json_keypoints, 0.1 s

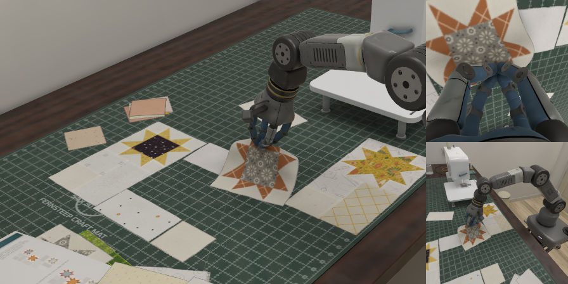R 565 -60 81, 35 2 -94, 65 -73 22, 3, tips 0 -9 123, 8 0 126, 0 8 125, -8 0 123. Camera -225 898 807, 60 -62 -50, -74 -67 -5
{"arm": {"points": [523.2, -62.1, 193.5, 557.0, -51.4, 78.3, 572.2, -68.4, 83.5], "thumb": [0.0, -8.8, 122.5], "index": [7.9, 0.0, 125.5], "middle": [0.0, 8.0, 124.6], "ring": [-8.3, 0.0, 122.8]}}

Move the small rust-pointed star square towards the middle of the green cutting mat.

{"arm": {"points": [522.6, -71.1, 203.0, 558.5, -62.4, 88.4, 571.2, -77.0, 93.0], "thumb": [0.0, -4.3, 120.2], "index": [-4.5, 0.0, 118.6], "middle": [0.0, -2.9, 118.5], "ring": [-0.7, 0.0, 118.7]}}
